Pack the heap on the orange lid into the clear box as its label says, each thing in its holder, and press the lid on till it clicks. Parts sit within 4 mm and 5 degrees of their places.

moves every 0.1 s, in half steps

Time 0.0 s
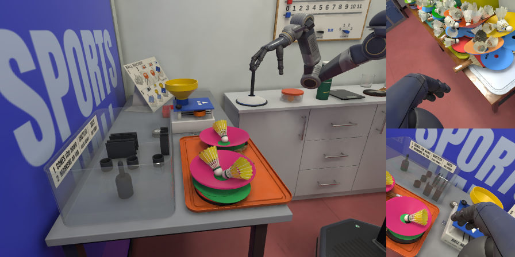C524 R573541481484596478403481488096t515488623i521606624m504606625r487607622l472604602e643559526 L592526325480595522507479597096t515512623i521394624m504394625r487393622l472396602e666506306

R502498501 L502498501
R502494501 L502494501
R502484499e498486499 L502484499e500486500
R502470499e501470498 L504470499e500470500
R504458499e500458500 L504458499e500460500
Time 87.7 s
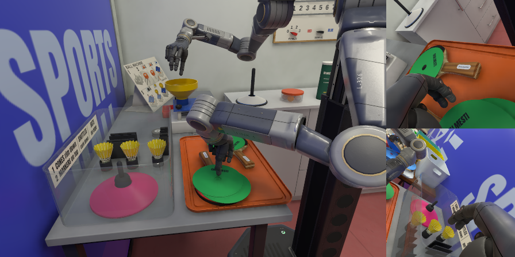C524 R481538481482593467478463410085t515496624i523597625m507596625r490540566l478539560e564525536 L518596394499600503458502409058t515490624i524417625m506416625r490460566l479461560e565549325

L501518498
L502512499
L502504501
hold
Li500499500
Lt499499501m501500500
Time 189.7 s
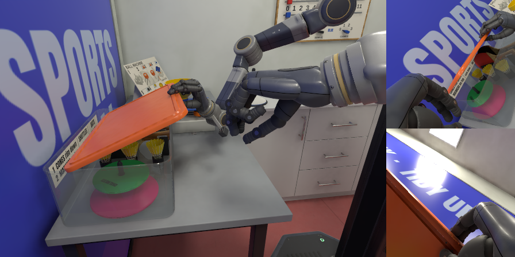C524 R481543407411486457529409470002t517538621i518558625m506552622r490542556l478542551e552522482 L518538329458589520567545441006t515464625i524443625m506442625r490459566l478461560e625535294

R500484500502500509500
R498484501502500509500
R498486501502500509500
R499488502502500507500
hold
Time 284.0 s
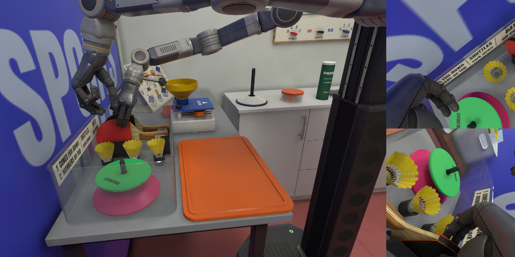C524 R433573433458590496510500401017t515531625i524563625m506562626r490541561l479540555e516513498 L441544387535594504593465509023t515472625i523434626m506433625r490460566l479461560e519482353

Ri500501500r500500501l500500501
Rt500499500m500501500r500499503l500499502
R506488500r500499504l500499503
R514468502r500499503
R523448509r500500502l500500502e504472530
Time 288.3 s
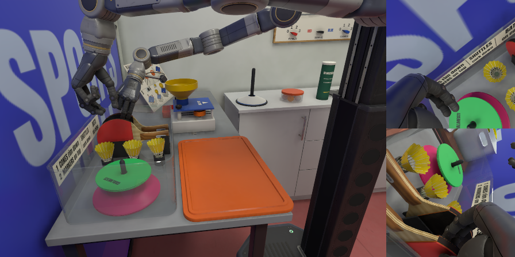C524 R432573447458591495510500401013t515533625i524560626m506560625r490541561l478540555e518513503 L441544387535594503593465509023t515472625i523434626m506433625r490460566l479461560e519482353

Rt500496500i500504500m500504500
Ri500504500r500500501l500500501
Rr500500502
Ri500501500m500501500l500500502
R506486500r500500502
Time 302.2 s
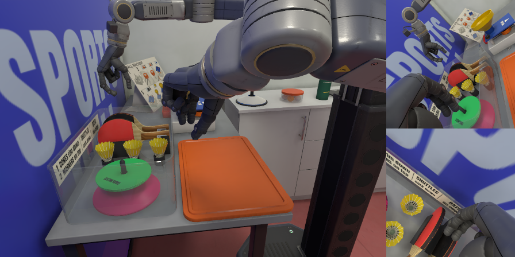C524 R437544434535594501407535491040t515519624i524574625m506575625r490540566l478539559e508483482 L497539337476593527541534415024t515472625i523434626m506433625r490460566l479461560e590519299

R591486474477532491500e515482571 L523562492475468478500t500509500i500492500m500492500
R610488478476540491500e522484581 L526564495470462475500
R611496484476542491500e526490576 L523556498471460477500
R608514500481538493500e532494576 L522554502472458482500
R606528514488530499500e537492573 L523554507471456483500
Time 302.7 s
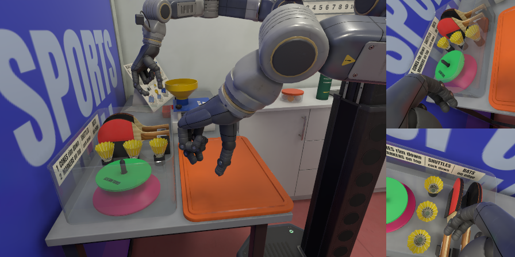C524 R466544429535589470410541517040t515519624i524574625m506575625r490540566l478539559e515478504 L504557335494600494574501433040t515481625i523426626m506426625r490460566l479461560e598513297

R600542529496518507500e538492565 L528552510475454487500
R594548542505508512500e535494554 L531550515479452492500
R586554550510498517500e532494542 L534550518488448499500
R578560556515492521500 L536550519495446503500e521564527
R573562558516486523500 L538548519500446506500e537580540
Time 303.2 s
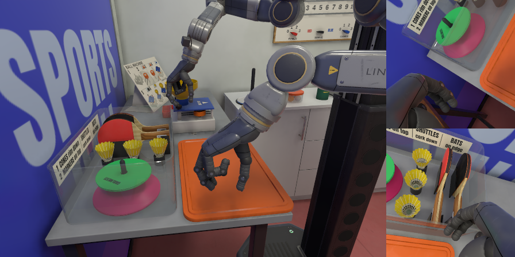C524 R489559442520595477405525521040t515519624i524574625m506575625r490540566l478539559e524476518 L513571339505598482597491476040t515481625i523426626m506425625r490460566l479461560e601518299

R568564559516484523500 L540548522508448509500e548580549
R565564562517484521500 L539550524516450511500e558566552
R562564566515486519500 L541552524520452510500e558540544
R562566566512488518500 L541558524523456509500e549512526
R561566561510488515500 L536566521521462506500e534496512
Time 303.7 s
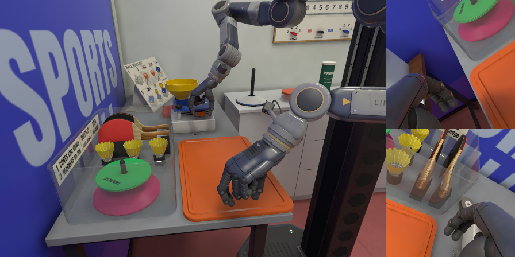C524 R507578460504599491401505509040t515519624i524574625m506575625r490540566l478539559e533486529 L524587347500600501598499520040t515481625i523426626m506425625r490460566l479461560e617531310

R551566554507490510500 L525570513514478502500e507490498
R542568543506494508500e568574540 L512564508506492502500e487490486
R526570526505496505500e568586530 L506538502e487494488
R513564512e554576514 Le495498496
R507538506e532544505 L502500499
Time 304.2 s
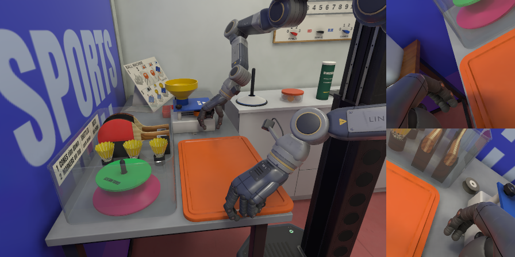C524 R514596468499600495400500505040t515519624i524574625m506575625r490540566l478539559e549505538 L526598348499600505596500527040t515481625i523426626m506425625r490460566l479461560e617530309

hold
R500500500
hold
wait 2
L500498500
R500498500
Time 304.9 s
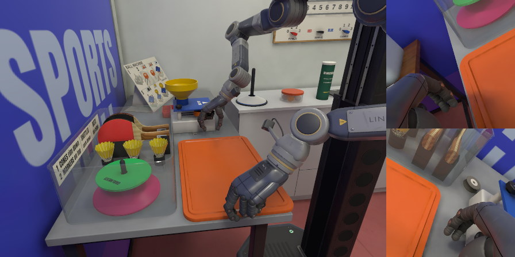C524 R514597468499600495400499505040t515519624i524574625m506575625r490540566l478539559e551507538 L526598348499600505596499527040t515481625i523426626m506425625r490460566l479461560e617530309

L500500500
hold
hold
hold
R502512499 L502510501500502500500
R501524496500498500500 L501522502e486498492
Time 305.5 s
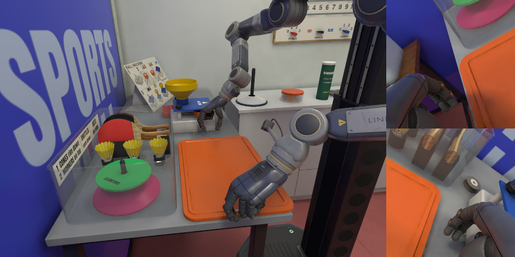C524 R514598468499600495400499505040t515519624i524574625m506575625r490540566l478539559e551508537 L526599348499600505597499526040t515481625i523426626m506425625r490460566l479461560e616530309

R501526496 L501526504501502498500e480498490
R501526496 L501524504501504498500e483498493
R502522492e508524494 L502518507e485498494
R502514492 L502512509e485500494
R502506492 L501504511e485500494
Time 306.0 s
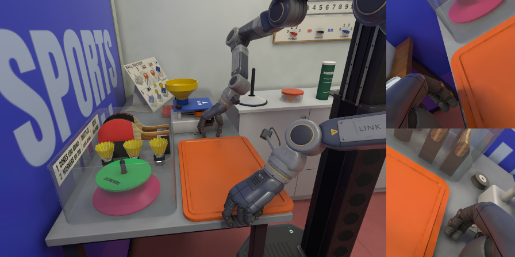C524 R514604466499600495400500504040t515519624i524574625m506575625r490540566l478539559e551514536 L526605350500600505597498524040t515481625i523426626m506425625r490460566l479461560e612529307

R503502490 L501500511e485498494
R503500488 L500500508e485496494
R503498488 L501500511e483498493
R504498487 L501498513t501500500e481498494
R504498485i501500501 L499498516e483500495
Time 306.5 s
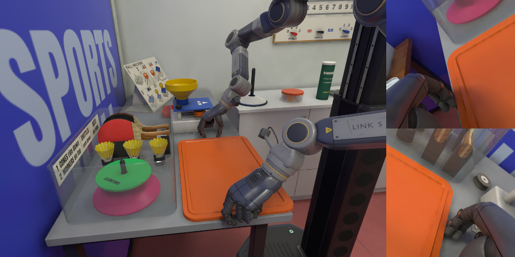C524 R514605464499600496400499505040t513520624i523574625m506575625r490540566l478539559e550516534 L525605352501600505597498525040t513481624i522426626m506425625r490460566l479461560e607528305

R504498485 Lt503500500i502499499e488502499
Rt503499500
R506500487t504499500i502500500 Lt504500500
Rt505499500 L502498515t505501500i503500500
Ri503500500 Li503501500
R506494487t506498501 L502492515t506502500
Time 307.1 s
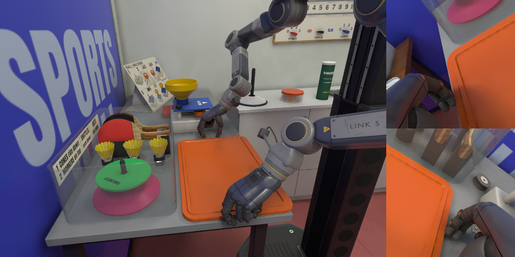C524 R514604464499600496400499505040t513520624i522575626m506575625r490540566l478539559e550517534 L525605352501600504597498525040t513480624i523425625m506425625r490460566l479461560e606528305

R508488488 L502486515i503502500
R508482488 L502480515i503502501
R510476488t506498500i503499500 L506476516t506502501
R512474487 L508474517
R514474487t507498500 L510474517t506501501i503501500
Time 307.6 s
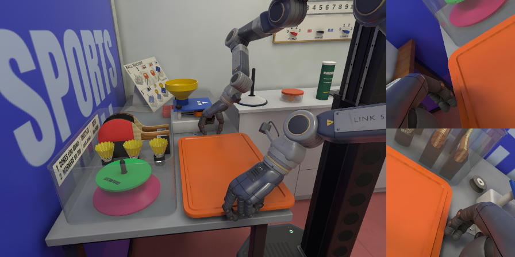C524 R515600465499600497400499505040t514519624i523574626m506575625r490540566l478539559e550514535 L526600352501600504597498525040t514481624i524426626m506425625r490460566l479461560e607526304

hold
R506492485 L501492517
Ri503500499 Lt506501500
Rt507499500 L501496517
R506492485 L503492518
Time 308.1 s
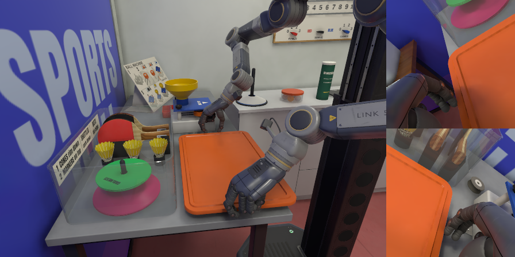C524 R515599465499600497400499505040t514519624i524574625m506575625r490540566l478539559e551513536 L527599351501600503597498525040t515481624i524426626m506425625r490460566l479461560e607525304

R508472488t507499501 L502472521
R509450490e495468509 L502448523i502500499
R509434492t508498501i502499501e495454511 L504434524t506501500e487478486
R507426490e497450512 L502426523e486476484
R505424489e497448510 L502424521t507501500e485476485
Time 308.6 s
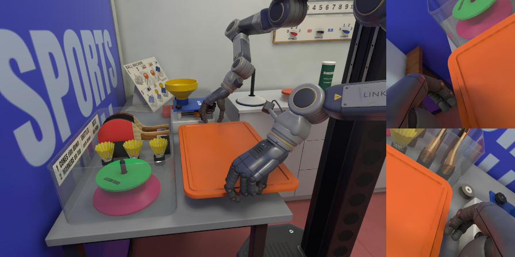C524 R515586466499600497400499505040t515519625i524574626m506575625r490540566l478539559e551504538 L527586353501600503597499525040t514481624i524425625m506425625r490460566l479461560e606520301

R505424489e497446510 L502422521t507501500e483476487
R507422490e500442508 L502422521e481478488
R505422489t508499500e503438505 L502424521e479478488
R505424489e505436504 L502424521i502501501e474478488
R503426488e508434500 L496426520e468478489
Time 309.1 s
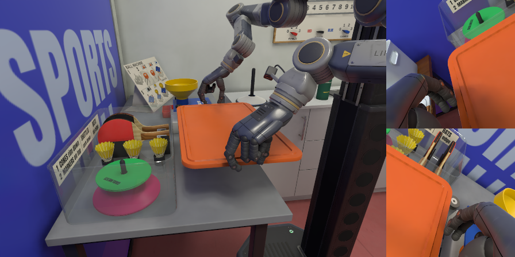C524 R515565467499600497400499506040t515519625i524574626m506575625r490540566l478539559e552487541 L527566354500600504597499526040t515480624i524425625m506425625r490460566l479461560e602513297

R483438487t508499499e499438496 L476438518t507501501e451484490
R456456485i502500499e487450488 L454454516i502501500e433492495
R435476481t508498500e474470482 L432476514e423498499
R423490480e464488479 L419492512t508501500e422502505
R418496481e460496478 L417498514e424502510
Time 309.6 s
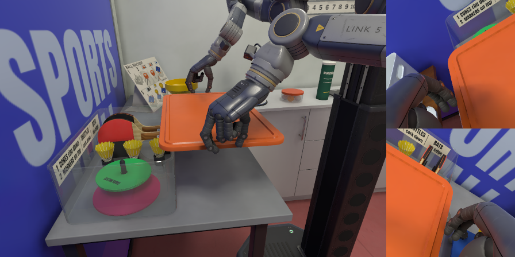C524 R501556467499600497400500506041t515519624i524574625m506575625r490540566l478539559e548475538 L512556354501600504597498525040t514480625i524425626m506425625r490460566l479461560e586510296

R421498479e459498476 L417498514t508502500e427500515
R423496480e457500475 L418496512i502502499e432498514
R421496479e458502473 L418496512e435498517
R419496479i502499501e456506471 L418498512e434498521
R419498477e457508469 L416498511e435496525
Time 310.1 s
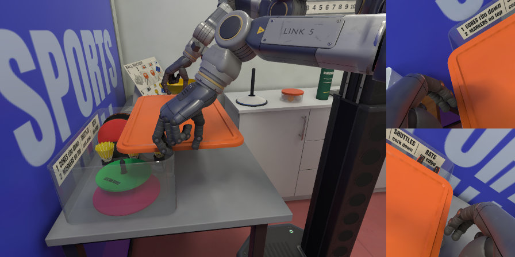C524 R477556466500600497400500505041t515519624i524574625m506575625r490540566l478539559e538475531 L488556352501600504597498525040t515481624i524426625m506425625r490460566l479461560e568509299

R419498477e457510467 L415498513e438496526
R419498479e458512465 L415498513i502501500e437494530
R421496477e458514465 L419498512t509501500e442494529
R426496477e460516464 L423498513e445496532
R438500478i503500500e464518467 L434502514e451498532
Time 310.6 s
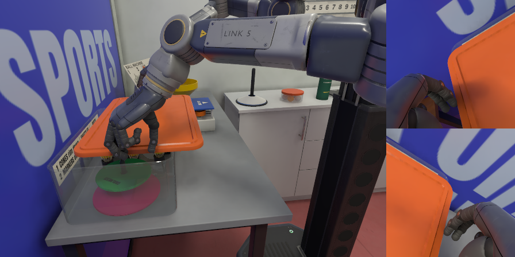C524 R454557464500600497400500505041t515519624i524574626m506575625r490540566l478539559e528478523 L465557351501600504597498525040t515481624i524426625m506425625r490460566l479461560e553507306

R450504477t508499501e471518471 L446506514
R460506478e473520471 L456506515
R467508478e475518472 L463506514
R469508477i502500499 L465506515
R471506477 L468508516
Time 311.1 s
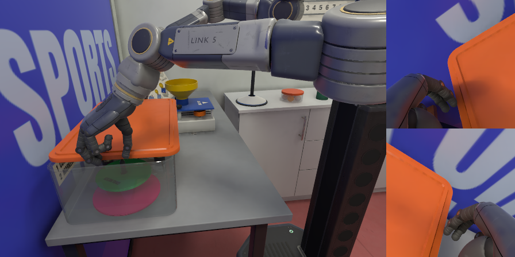C524 R441560464500600497400500505040t516519625i524574626m506575625r490540566l478539559e522482517 L452560350501600504597498525040t515481624i524426625m506425625r490460566l479461560e545507312

R483502479 L480504517t509500500
Rt507499500 L495500517
Ri501500500
Li501500500
Li501500501
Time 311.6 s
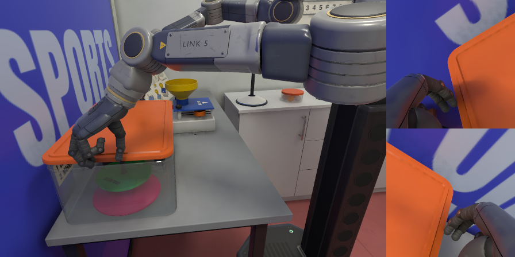C524 R439560463499600497400500505040t515520625i524575625m506575625r490540566l478539559e521483515 L450560350501600504597498525040t515481624i524426625m506425625r490460566l479461560e544507313

Rt507498499
R504498480496498499500i502499500
R504498480497498497500t507497500 L503500518505502497500i501501500
R504498478497496495500i501499501 L506502516506502493500
R504498478497496495500t502502500i500499500m500498499
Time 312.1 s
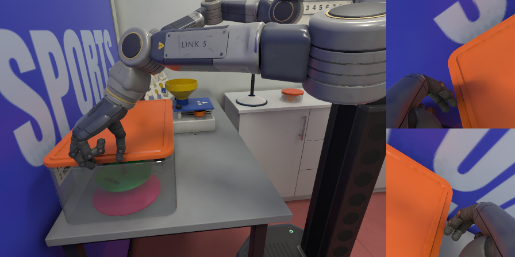C524 R438561463502600497400502505040t515519624i524574625m506575625r490540566l478539559e520483514 L450561350503600505597496525040t515480624i524426626m506425625r490460566l479461560e543507314

Rt501507499i500497499m500496499r500500498l501500499 L501498517502502499500i501501499
R506496481t501509499i500496499m500495499r500500497l501501497 Lt509501501
Rt502506500i501496500m500498500r500500497
Rt502501500m500501500r500500497l501500497
Rt502498501i502496500r500500497l500500498 L504498514
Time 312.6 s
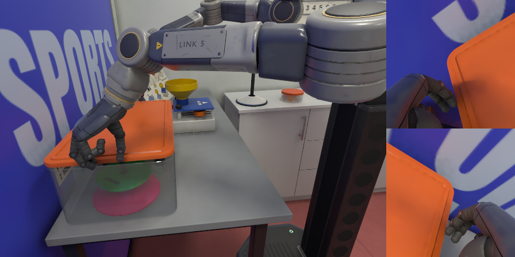C524 R438561463503600497400503505032t513526623i521576626m506571624r490540562l479540556e520484514 L450561350504600505597495525040t515481625i523426625m506425625r490460566l479461560e543507314

R507498481495496503500t502497501i502497500m500502501r500501498 L505500512503502503500t508500500i502500500
Rt502497501
R507500481t502497500r500500501l500500501 L504500514t508500499
R507498483498496501500t502497500i502499500m500501500r500500502l500500502 Li501500500
hold
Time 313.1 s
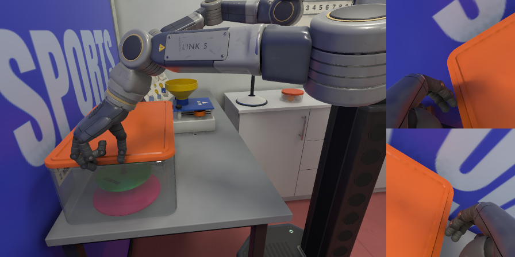C524 R439561462502600497400502505035t513524624i521574626m506573625r490541562l478540556e520484514 L450562350503600505597496525040t516481624i524426625m506425625r490460566l479461560e544508314

Rt502497501r500500502
Rl501500501
Rt502497501 Lt507500500
R505498483 L501498513i501499501
R505500483r500500501l500500501 L501500511
